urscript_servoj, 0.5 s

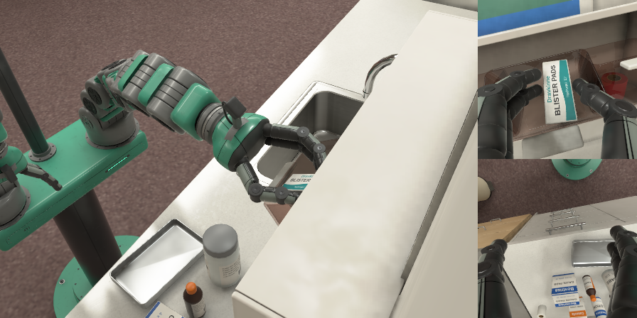R joints -3 -2 2 23 -4 31 -87, 413 -214 1161, 0 0 -100, 0 100 0, 126, tips 0 -75 146, 12 74 147, -12 74 147. L joints 1 20 -12 -2 -23 17 106, 961 -2 1422, 100 -1 -9, -3 -97 -24, 38, tips 0 28 146, 12 -28 147, -12 -27 147. Camera 1163 -344 1865, -48 51 -71, 76 65 -5
servoj([-0.0483, -0.0280, 0.0341, 0.4005, -0.0687, 0.5412, -1.5204]) # right
rq_move(0) # right
set_thumb([0.000, -0.075, 0.146]) # right
set_index([0.012, 0.074, 0.147]) # right
set_middle([-0.012, 0.074, 0.147]) # right
servoj([0.0260, 0.3446, -0.2097, -0.0406, -0.4027, 0.2894, 1.8497]) # left
rq_move(178) # left
set_thumb([0.000, 0.028, 0.146]) # left
set_index([0.012, -0.028, 0.147]) # left
set_middle([-0.012, -0.027, 0.147]) # left

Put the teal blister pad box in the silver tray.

servoj([0.0095, 0.3483, -0.2009, -0.0437, -0.4139, 0.2899, 1.8453]) # left
rq_move(228) # left
set_thumb([0.000, 0.008, 0.140]) # left
set_index([0.012, -0.014, 0.143]) # left
set_middle([-0.012, -0.011, 0.143]) # left
